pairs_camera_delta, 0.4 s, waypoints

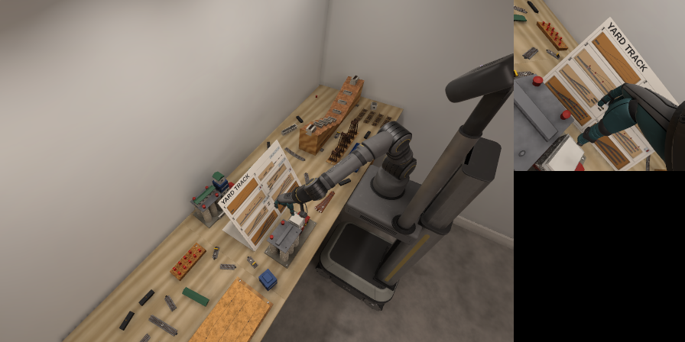R 113 159 1060, 5 66 75, -87 -34 35, 41, tips 13 2 106, 13 74 106, 5 37 63. Base. Camera 1091, -8 -65 -76

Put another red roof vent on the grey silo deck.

position x=+26 y=-100 z=+24 rotation rx=-4.1 ry=+10.6 rz=+19.0 grip=-18 thumb thumb_x=+0 thumb_y=+12 thumb_z=-2 index index_x=+0 index_y=-13 index_z=+0 middle middle_x=+0 middle_y=+0 middle_z=+1 | base forward=+0 left=+0 turn_left=+0.0
